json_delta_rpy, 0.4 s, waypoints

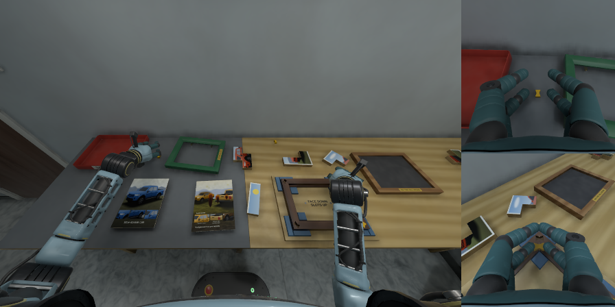R 461 -435 94, 59 -59 -56, -71 -71 1, 0, tips 19 -5 131, 19 8 131, -19 16 131, -19 -13 131. L 620 362 91, 86 2 -51, 2 -100 0, 29, tips 19 22 131, 19 -23 131, -19 -23 131, -19 23 131. Base. Head 0 48. Camera 133 5 592, 67 0 -74, 0 -100 0

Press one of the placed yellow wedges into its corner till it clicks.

{"right": {"position": {"x": 0.1, "y": -1.3, "z": -0.7}, "rotation": {"roll": 0.2, "pitch": 0.1, "yaw": -0.1}, "thumb": {"thumb_x": 0.0, "thumb_y": 1.2, "thumb_z": -1.0}, "index": {"index_x": 0.0, "index_y": -3.2, "index_z": -2.0}, "middle": {"middle_x": 0.0, "middle_y": -5.8, "middle_z": -1.7}, "ring": {"ring_x": 0.0, "ring_y": 5.6, "ring_z": -2.7}}, "left": {"position": {"x": 0.0, "y": -1.2, "z": 0.4}, "rotation": {"roll": 0.3, "pitch": -0.1, "yaw": -0.8}, "thumb": {"thumb_x": 0.0, "thumb_y": 0.1, "thumb_z": 0.0}, "index": {"index_x": 0.0, "index_y": -0.1, "index_z": -0.1}, "middle": {"middle_x": 0.0, "middle_y": -0.5, "middle_z": 0.0}, "ring": {"ring_x": 0.0, "ring_y": -0.1, "ring_z": 0.4}}, "head": {"pan": 0.1, "tilt": 0.0}}
